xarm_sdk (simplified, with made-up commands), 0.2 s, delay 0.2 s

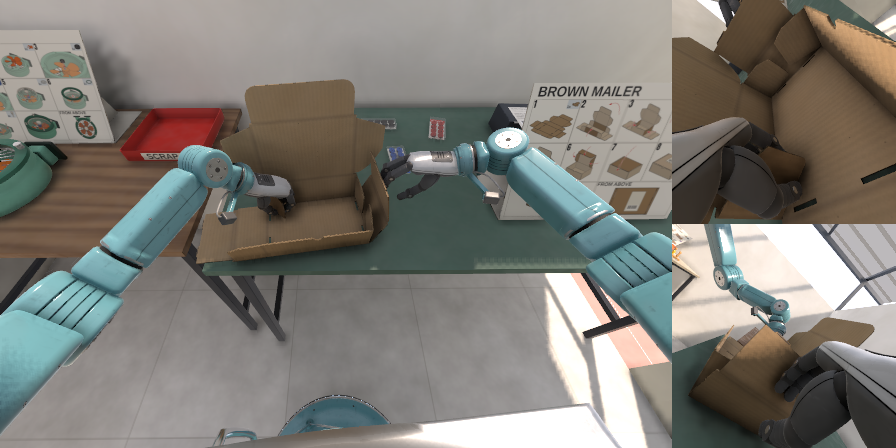R 566 -175 93, 9 54 -83, 15 82 55, 35, tips 15 22 124, 21 72 125, 4 72 125. L 597 99 17, 16 7 -98, -37 93 0, 0, tips 17 -38 122, 23 -54 118, 4 -50 112. Base. Camera 166 -7 511, 60 -5 -80, -9 -100 0
right.set_servo_cartesian([565.5, -174.8, 92.6, 146.5, -0.2, 169.9])
right.set_gripper_position(309)
right.move_thumb(15.3, 21.7, 124.5)
right.move_index(21.0, 71.7, 125.3)
right.move_middle(4.1, 71.5, 125.1)
left.set_servo_cartesian([597.1, 98.6, 16.5, 180.0, 10.2, -158.1])
left.set_gripper_position(0)
left.move_thumb(17.0, -37.5, 122.2)
left.move_index(22.6, -54.1, 118.4)
left.move_middle(3.9, -49.8, 112.1)
base.move(0.0, 0.0, 0.0)

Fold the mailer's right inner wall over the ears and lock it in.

right.set_servo_cartesian([568.3, -108.7, 90.8, 144.9, 1.2, 174.8])
right.set_gripper_position(314)
right.move_thumb(15.3, 21.5, 124.5)
right.move_index(21.0, 72.2, 125.4)
right.move_middle(4.1, 72.2, 125.2)
left.set_servo_cartesian([597.1, 99.9, 17.2, 180.1, 10.1, -158.1])
left.move_thumb(16.7, -40.5, 121.7)
left.move_index(21.5, -51.6, 117.5)
left.move_middle(4.0, -49.1, 111.7)
